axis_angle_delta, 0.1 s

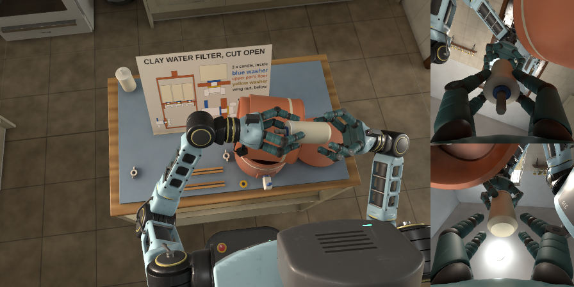R 356 -140 1219, 8 90 42, -100 9 0, 58, tips 19 -37 131, 19 37 131, -19 37 132, -19 -37 131. L 364 -62 1228, -10 -99 -10, 94 -6 -35, 31, tips 19 23 130, 19 -25 131, -19 -25 131, -19 24 131. Base. Camera 116 150 1941, 32 -3 -95, -11 -99 0

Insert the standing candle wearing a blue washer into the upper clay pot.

right position: 0.0 0.7 0.1; rotation: -0.94 0.13 -0.30 0.1; gripper: 5.8; thumb: 0.0 -0.1 0.0; index: 0.0 0.1 0.0; middle: 0.0 0.0 0.0; ring: 0.0 0.0 0.0
left position: 0.0 0.0 0.0; rotation: -0.98 0.19 0.02 0.1; gripper: 1.7; thumb: -0.1 -2.4 -1.0; index: 0.2 3.6 -1.8; middle: 0.2 3.7 -1.9; ring: 0.2 -3.4 -1.7
base: 0.0 0.0 0.0
